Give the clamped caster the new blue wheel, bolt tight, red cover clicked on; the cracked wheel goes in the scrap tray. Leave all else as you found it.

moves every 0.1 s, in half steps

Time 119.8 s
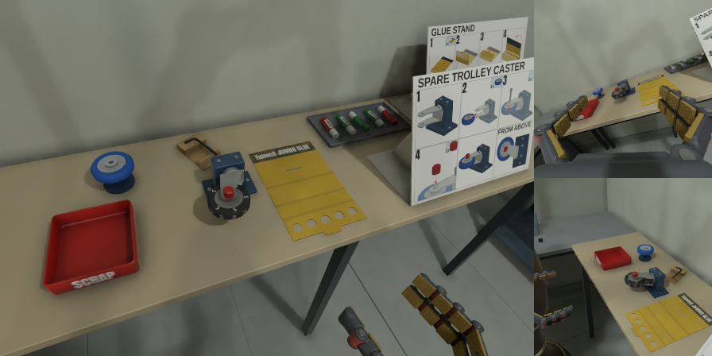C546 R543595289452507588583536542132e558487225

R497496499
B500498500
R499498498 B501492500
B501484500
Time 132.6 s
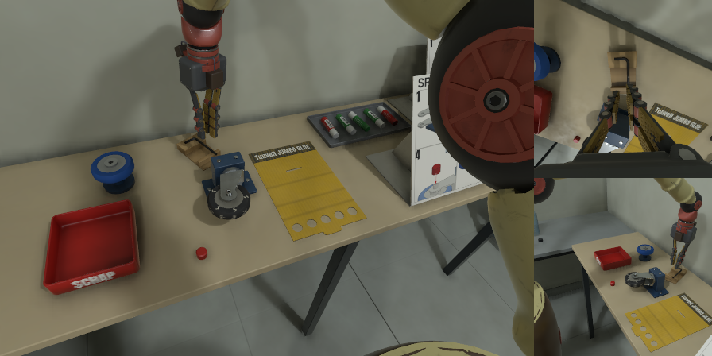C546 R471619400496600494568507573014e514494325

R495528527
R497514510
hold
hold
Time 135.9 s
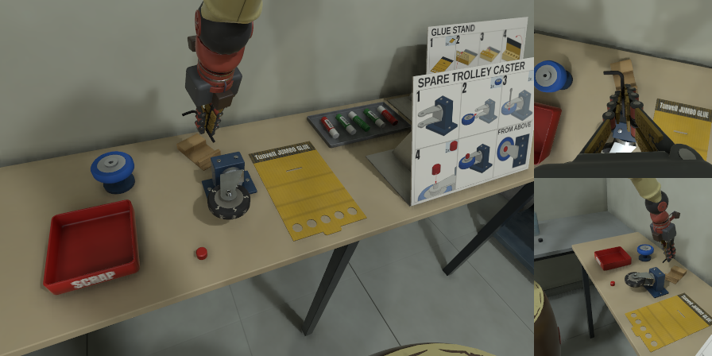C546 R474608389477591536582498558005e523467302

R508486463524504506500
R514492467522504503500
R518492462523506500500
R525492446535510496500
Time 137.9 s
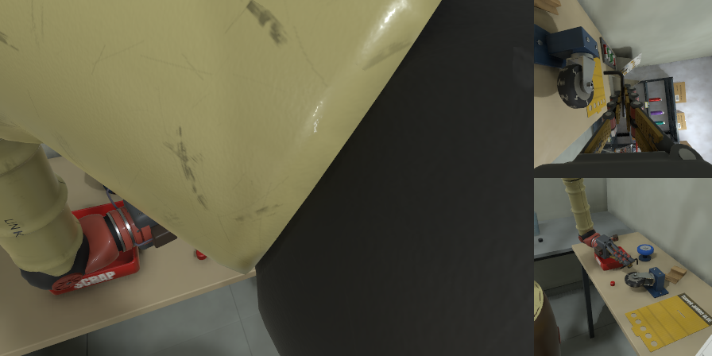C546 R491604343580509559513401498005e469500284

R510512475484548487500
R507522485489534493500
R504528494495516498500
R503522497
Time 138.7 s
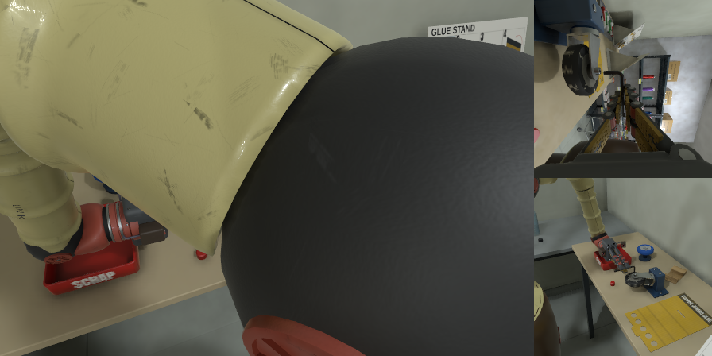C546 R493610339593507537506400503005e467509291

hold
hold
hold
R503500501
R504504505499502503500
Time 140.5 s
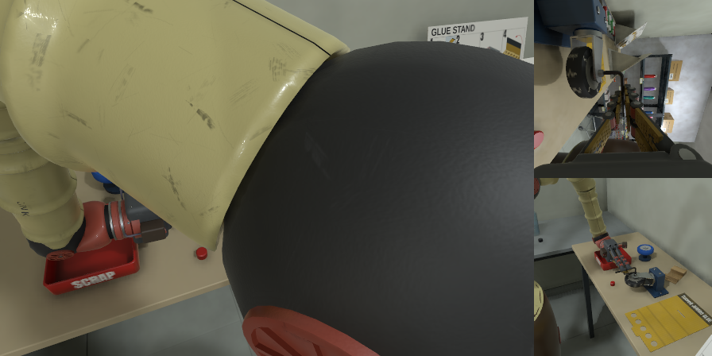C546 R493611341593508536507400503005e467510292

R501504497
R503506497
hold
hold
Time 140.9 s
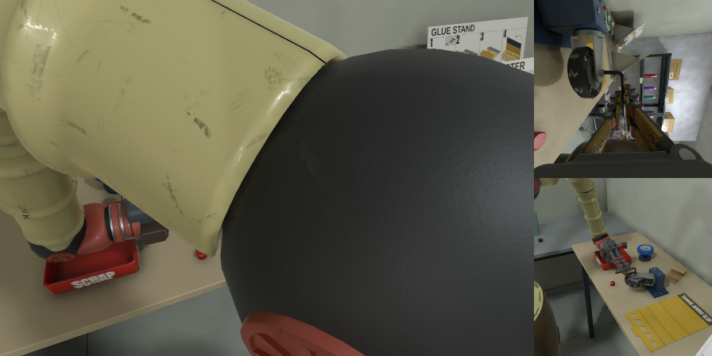C546 R493612340593507536507400501005e467512292

hold
R504498499
R504494499
R504492499
R504492499
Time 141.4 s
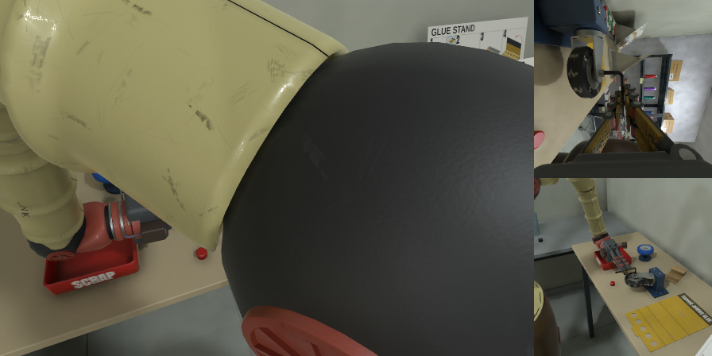C546 R493611341593508536507400503005e467511292

R503492497
hold
hold
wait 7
R504498501
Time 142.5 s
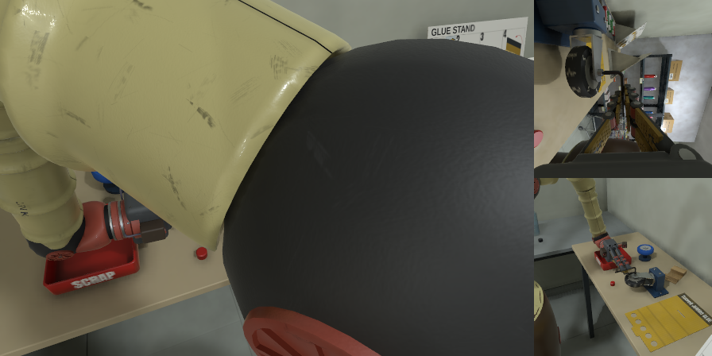C546 R493611340593508536507400503005e467510291

hold
hold
R502500499
R502502499
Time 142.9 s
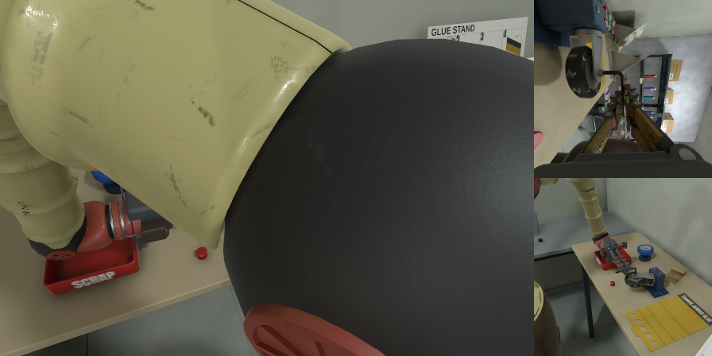C546 R493611341593508536507400503005e467510292

R504504499
R504506499
hold
hold
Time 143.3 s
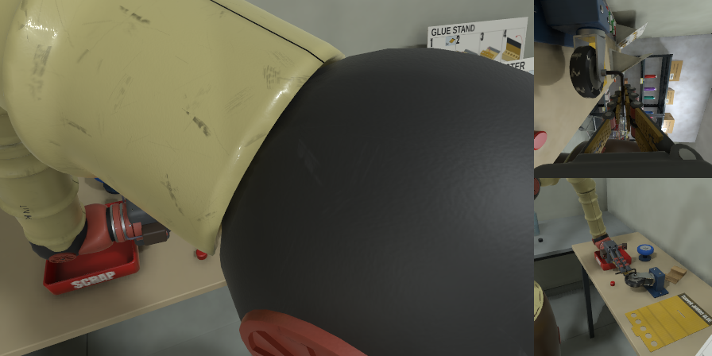C546 R493613340593508536507400503005e467512292

hold
R507498502500488500500
R511498502500474500500
R517498505500466500500
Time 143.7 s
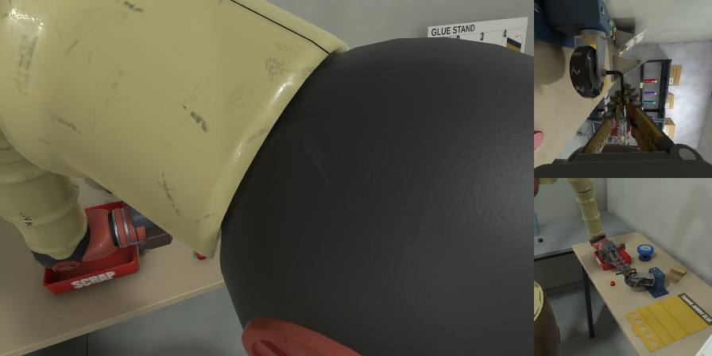C546 R494613341589508544507400504005e467510290

R517496506500464500500
R521496510500462500500
R523496511500460500500
R524496515500462500500
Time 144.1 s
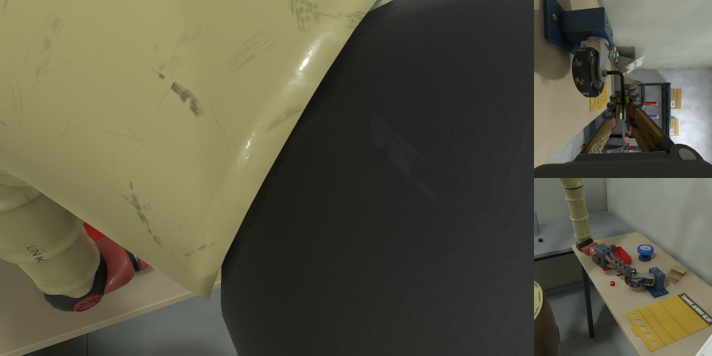C546 R495613342574508567506400506005e467505284

R525496516501464497500
R524496519501464497500
R524496519499464498500
R522496520500464500500
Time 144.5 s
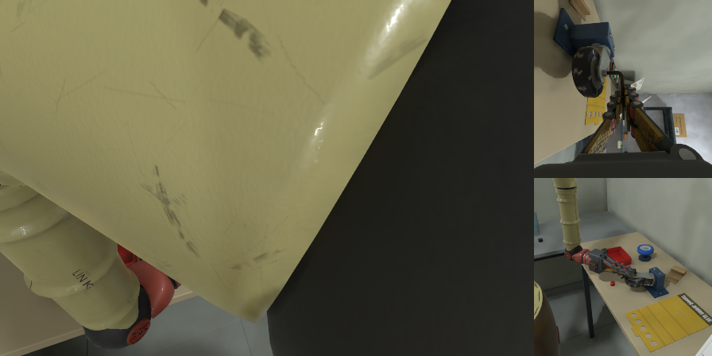C546 R498613344552508585504400507005e469502282

R518496519500466500500
R515496518501466497500
R512496515501464497500
R511496513502464499500
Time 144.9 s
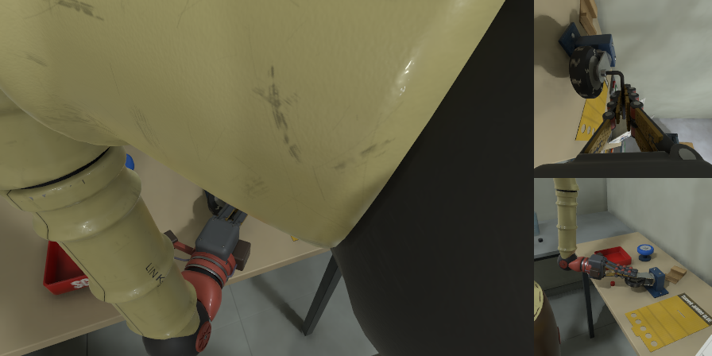C546 R501613348527508596502400508005e473503287

R510496516502464499500
R508496516501464497500
R508496516501464497500
R506496517501464497500
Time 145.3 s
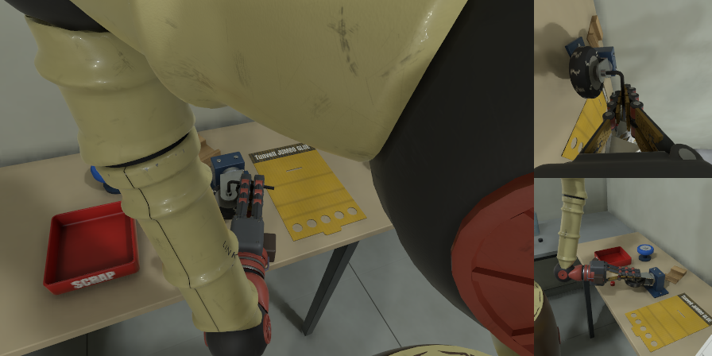C546 R501613351500508600500400508005e481506298

R506496517501464497500
R504496518501462497500
R504496518502462499500
R504496518502464499500
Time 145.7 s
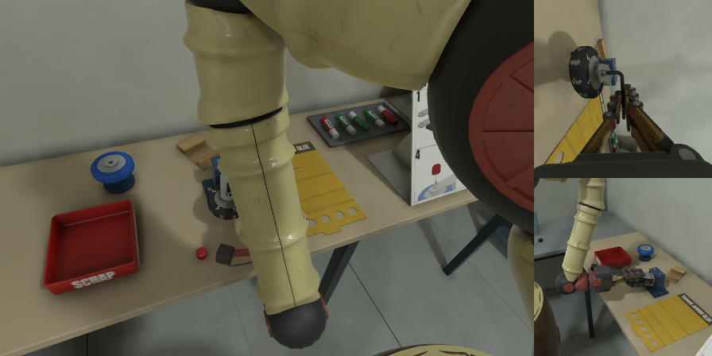C546 R501613354472509596498400509005e500509317

R504496516502464499500
R502496516502464499500
R502496516502462499500
R500496517504462499500
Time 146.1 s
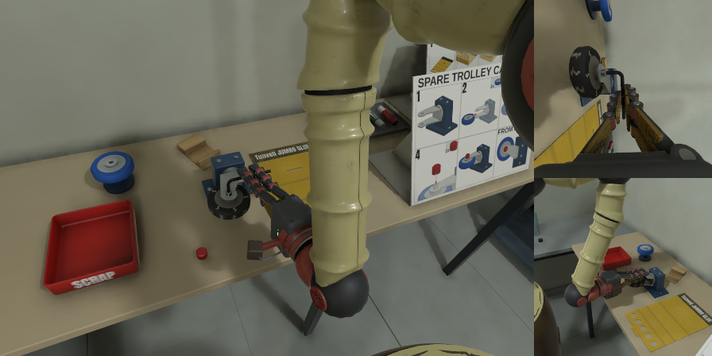C546 R500613357447509585497400509005e526508330

R499496515504462499500
R497494516504464499500
R497494516503464497500
R497494514503462497500
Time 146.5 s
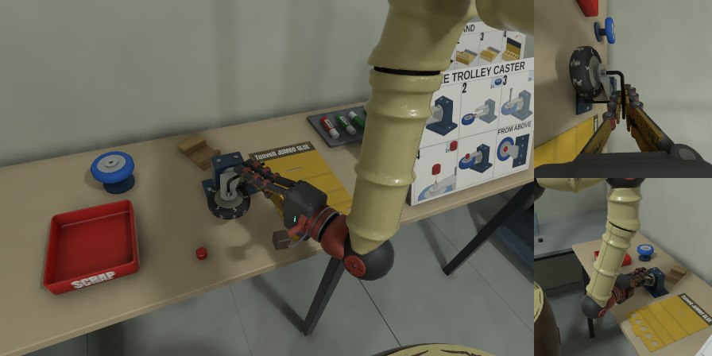C546 R498613359429508570495400507005e547505334

R497496514502462499500
R497496514502464499500
R495496515504464499500
R496494512504470499500
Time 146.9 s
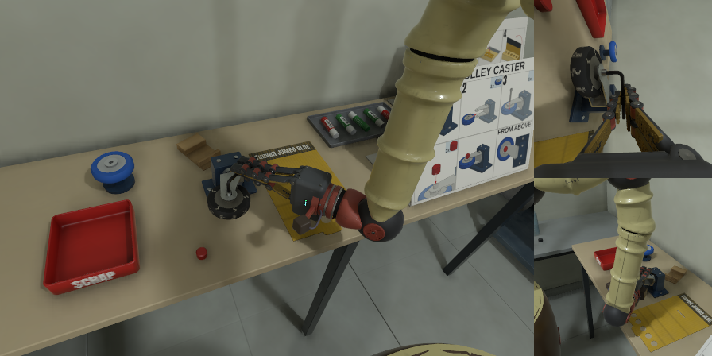C546 R496613361410508544493400505005e558503335

R500496511504480499500
R503496508504490499500
hold
Re499498509
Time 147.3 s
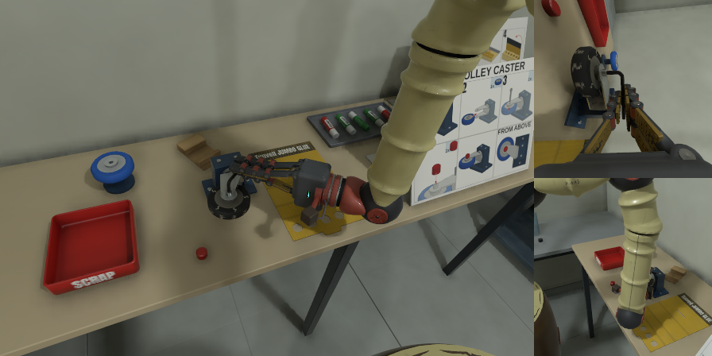C546 R495613362406508534493400504005e560503336

hold
R505496507
R507496506502504499500
R508494504502514499500
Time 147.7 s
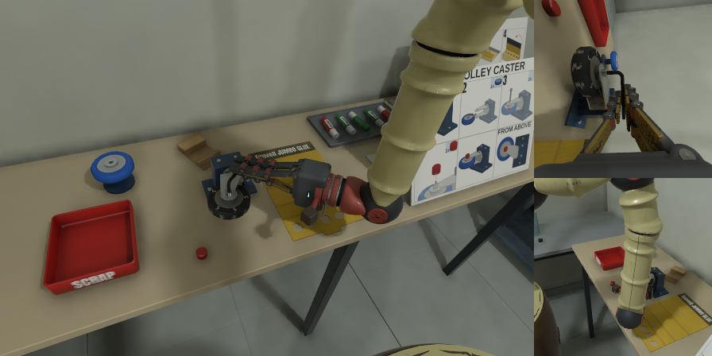C546 R495613362406508534493400504005e560503336

R511492502504522499500
R511484502504518499500
R508474505502512499500
R503462514500512489500
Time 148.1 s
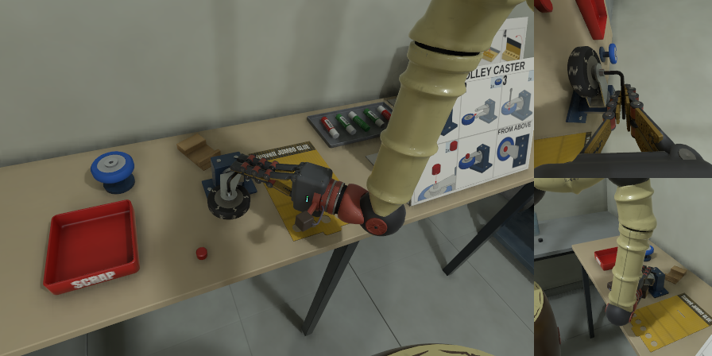C546 R496611362411509545492400504005e558500334

R495458515498516477500
R486468520494522466500
R480484527491528458500
R478496534487534458500
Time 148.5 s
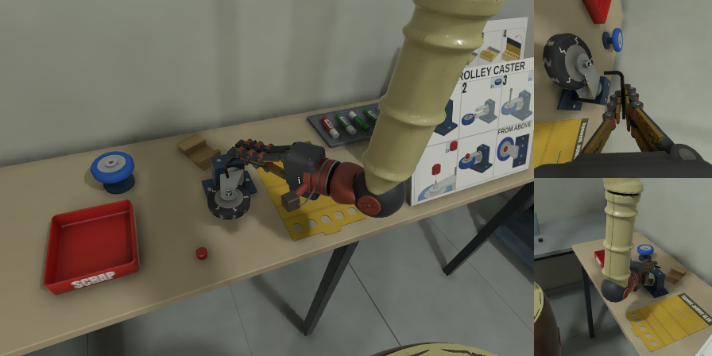C546 R495606366420524555477403509005e549482323

R476498539479538461500
R475498541467544469500
R472498546456550480500
R468502548445558495500
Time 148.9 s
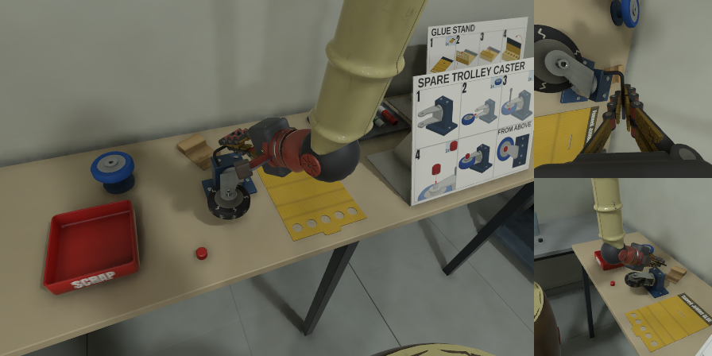C546 R489607375449555566460417539005e533467307

R465508551438566506500
R465516551436564506500
R467518548437554504500
R476514534453536500500
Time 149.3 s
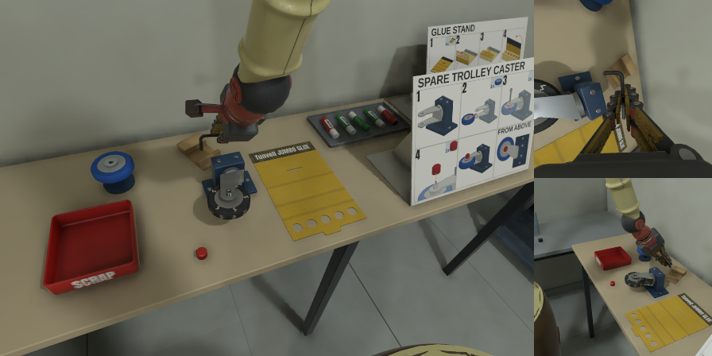C546 R482610386474581553488443581005e524464302

R485506518472520500500
R489504504484510502500
R494504507487510498500
R496504512486510497500
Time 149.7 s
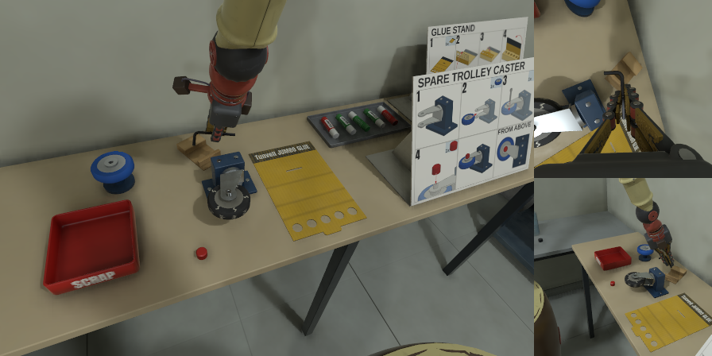C546 R479612389479589541498457590005e522466305

R497508514486512497500
R494506513485510499500
R490510514478520499500
R485518523465546502500
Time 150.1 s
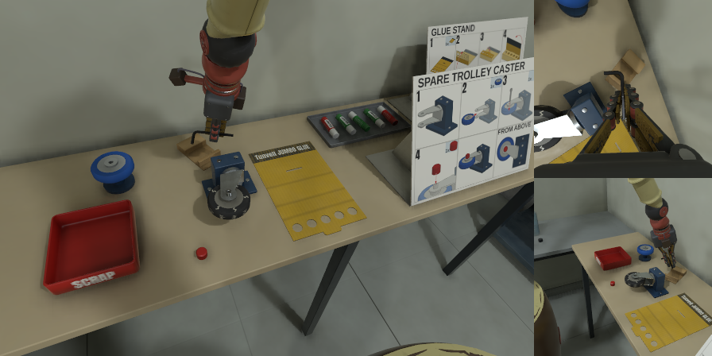C546 R478615392484593532506469595005e520470309

R476528534452570503500
R472536540445584501500
R474540539451580499500
R479544535465560498500
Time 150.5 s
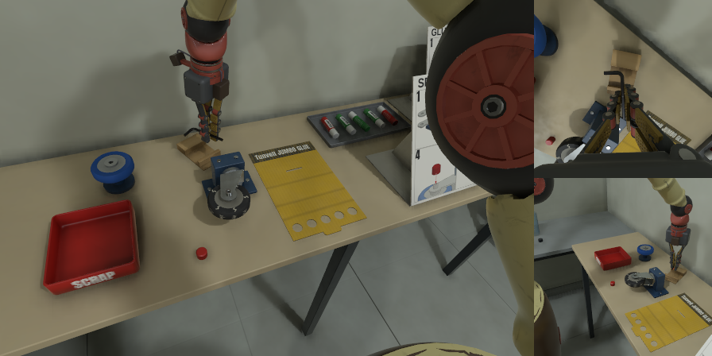C546 R472622400494600503556501583005e514488323

R485544529481536501500
R491536522492516501500
R495526515
hold
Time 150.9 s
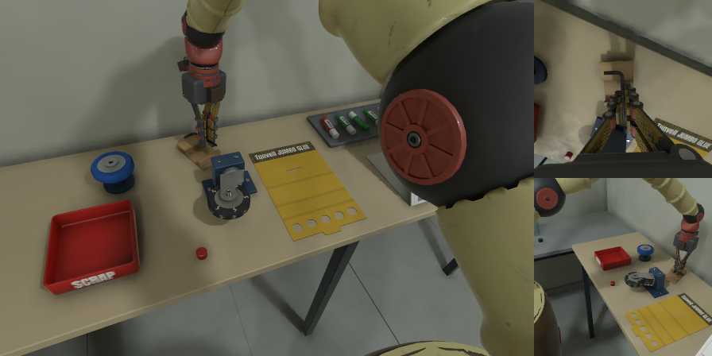C546 R469630405494600494569508572005e512502330

R500502500503500501500
hold
hold
hold
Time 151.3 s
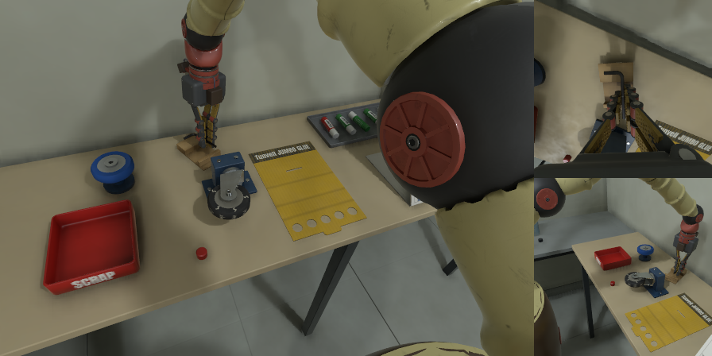C546 R469631406494600495569508572005e512503330

hold
hold
hold
R504508499505500507500
R504520499511502513500
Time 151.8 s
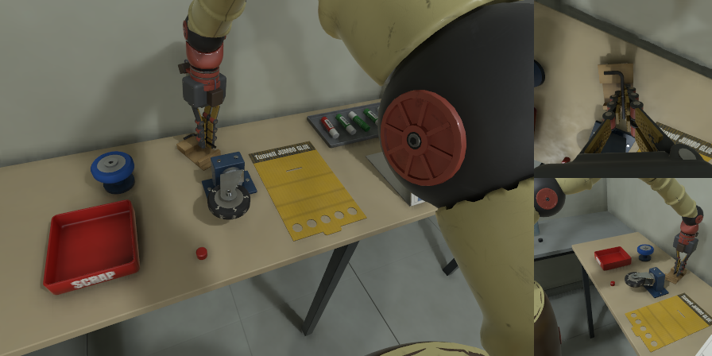C546 R469633406491600497569508572005e512502330

R505524496510502511500
R504514499507502506510
R501508497501500502508
hold
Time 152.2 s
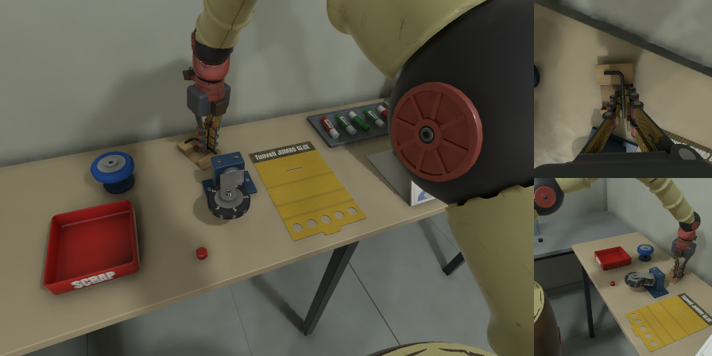C546 R469636405487599500569509572008e513501330

R502500499500500500500
R504500499
hold
hold
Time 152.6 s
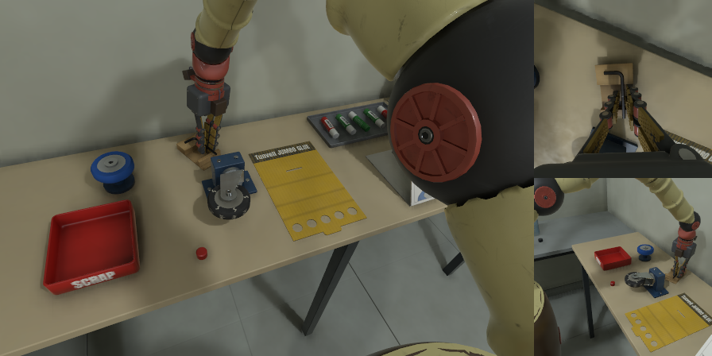C546 R469636406487599501569508572013e513502330

hold
hold
R505472496
R509438495500500500512
R512396485
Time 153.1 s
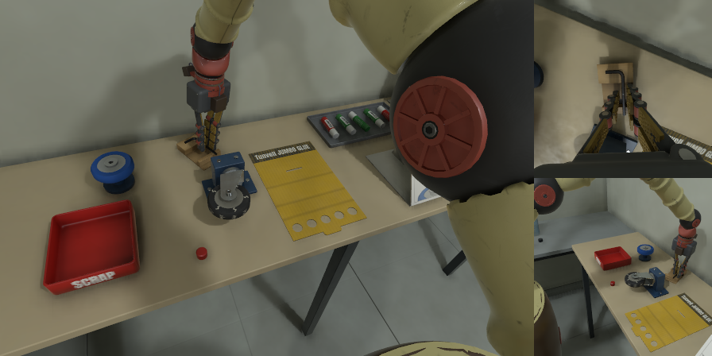C546 R469634405488599500569508572014e514498328

R517382466499500498500
R528398430498500494500
R541428398495500491500
R549450378494500489500
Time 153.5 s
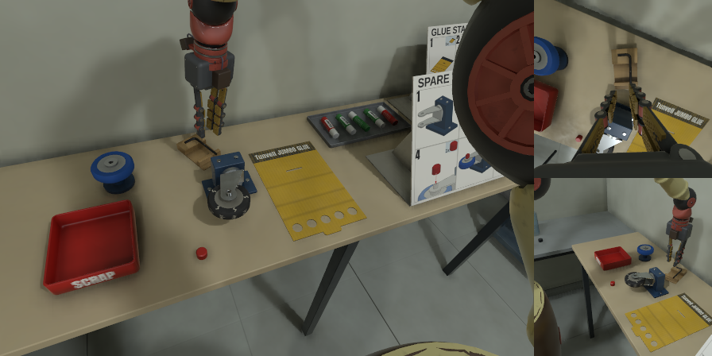C546 R475612393490600500569507572026e518479317

R548452376496500489500
R550454373498500490500
R548454376498498490500
R548464380
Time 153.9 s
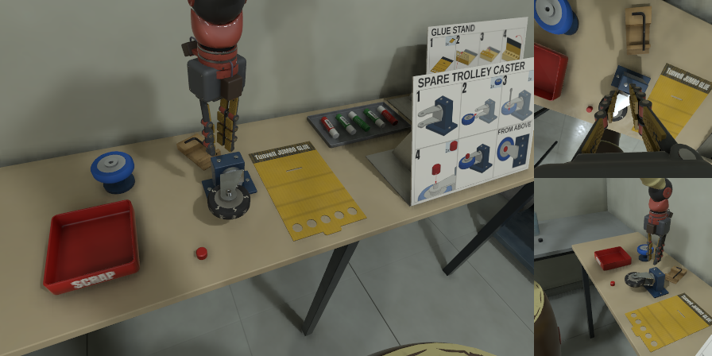C546 R484603368497600500570502572026e523462300

R542478393498496494500
R531512427498498494500
R515538465
R505550490
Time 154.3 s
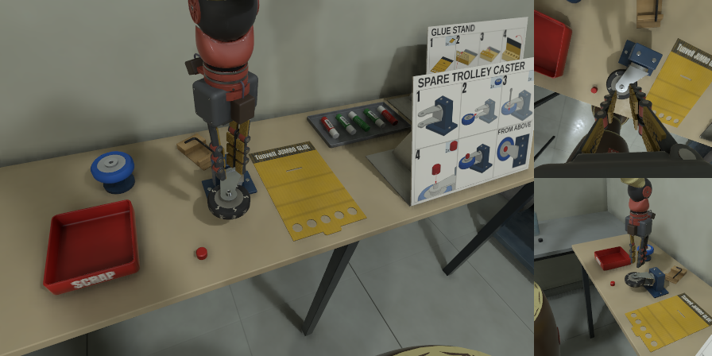C546 R490604352500600500569500573026e525456292

R502540499
R504520499
hold
hold
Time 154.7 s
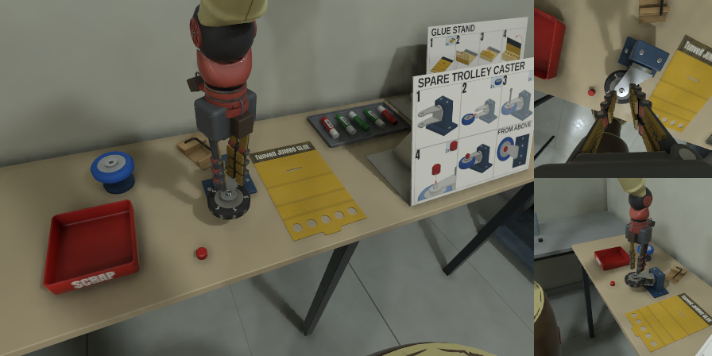C546 R490610352500600499569501573026e523459295

R501496497
hold
hold
hold
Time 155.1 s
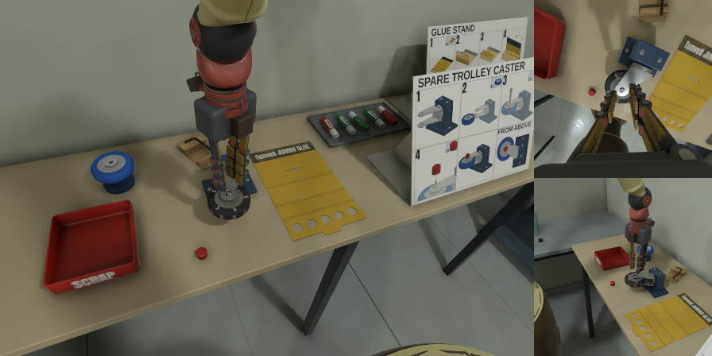C546 R490610352500600499569501573026e523459295

hold
R502514495503508501495
R502530493503516501500
R502536493500514500500
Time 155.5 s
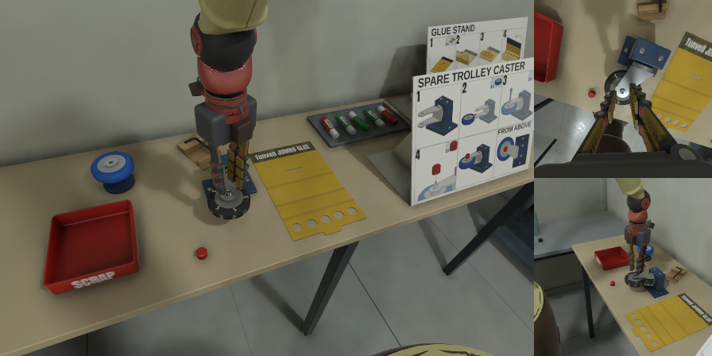C546 R490613351500600500572500569026e522460296

R502526499
R502514499500502500477
hold
R503498497
